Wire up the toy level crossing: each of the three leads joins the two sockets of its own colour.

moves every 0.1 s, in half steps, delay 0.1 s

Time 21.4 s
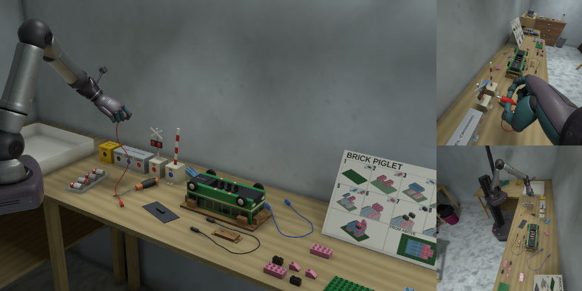C522 R407674729524588542583504444002t519534606i522556608m506545562r490543555l478542550e362573653

R491642527489500505500e535580598
R489644529491498505500e533588596
R493644529493500505500
R495642532496500504500
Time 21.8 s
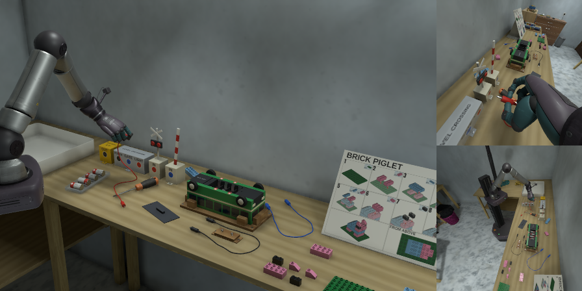C522 R406694733522590537583503444002t519534606i522556608m506545562r490543555l478542550e367586668

R499640532t503514493i499487492
R503634532t504516491i500485490
R509618531t504519489i501483488e514598564
R513596529t503521488i503482488
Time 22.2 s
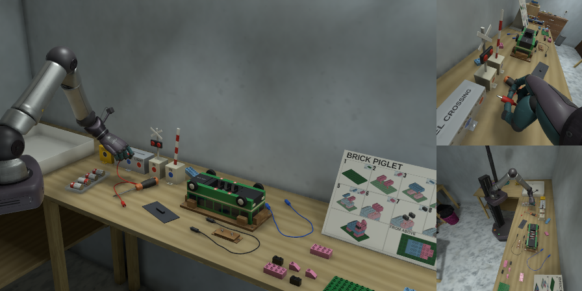C522 R406716738521591535583503444001t521535606i519556608m506545562r490543555l478542550e369602681

R512566521t502522486i505480486
R509540513t501521487
R505520507t501517491i504484490m500500499
Rt500512494i503488493r500501499
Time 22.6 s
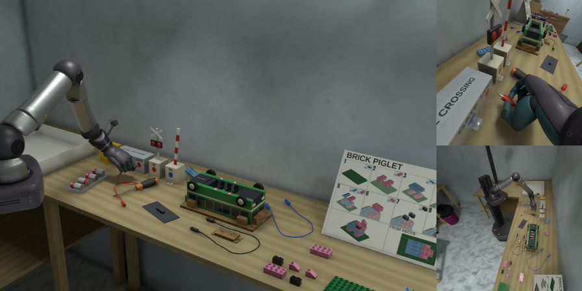C522 R408728742521591536583503444001t522535606i518557608m506545562r490543555l478542550e371610685

Rt499511495i502489494
Rt499511494r499500500
Rm500500501r500500501
hold
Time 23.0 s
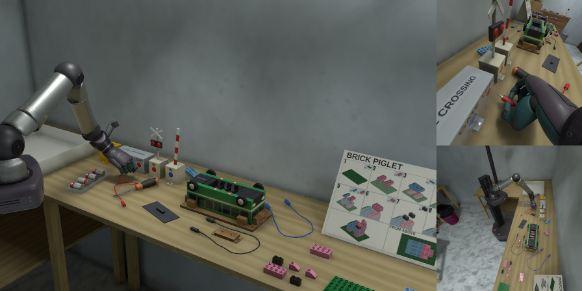C522 R408728742521591536583503444001t521535606i518557609m506545562r489544555l478542550e371610685

hold
hold
R498496498
R496496498
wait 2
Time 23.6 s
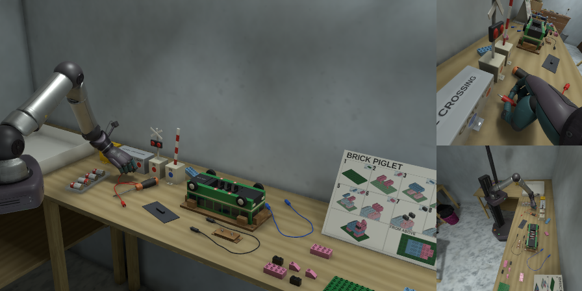C522 R408728742521591536583503444001t521535606i518557609m506545562r490544556l478542550e371610685

hold
Rt499511494i503488492
hold
hold
hold
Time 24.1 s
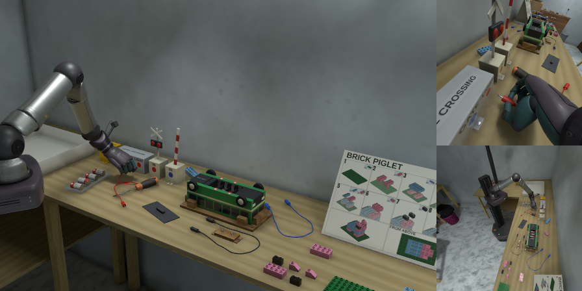C522 R408728742521591536583503444002t519534606i518557608m506545562r490544556l478542550e371610685

hold
R502498498498498502500
R504498500496496504500
R510498505491492507500
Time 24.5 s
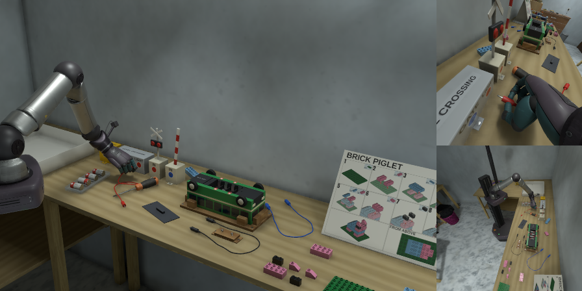C522 R408728743520592535583503444002t519534606i518557608m506545562r490544556l478542550e371610685

R513498507487488509500
R515498511485486511500
R517498512485488511500
R515498513489490507500
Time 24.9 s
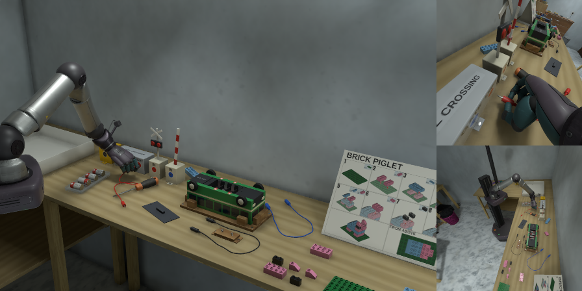C522 R410728744513595529586504449002t519534606i519557608m506545562r490544556l478542550e375611684

R513498513
R511498513t499512494
R509498511
R507498509500500500500
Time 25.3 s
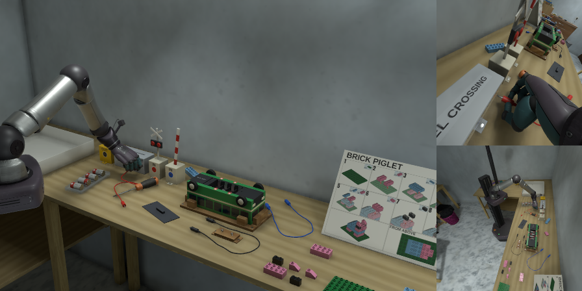C522 R412728746510596527587504452002t518534606i518557608m506545562r490544556l478542550e376613684

R505498507
R503498506t502513494i503487492
Rt502515492i503485490
Rt503517490i504483488r500499500
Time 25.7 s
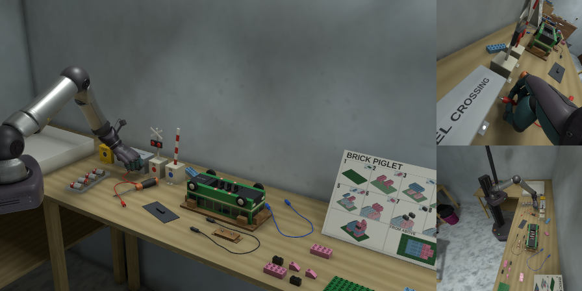C522 R413728747510596526587504451001t516535606i518557608m506545562r490544556l478542550e376614684

Rt504519488i505481486
Rt505521487i505479485
Rt505523485i506477483
hold
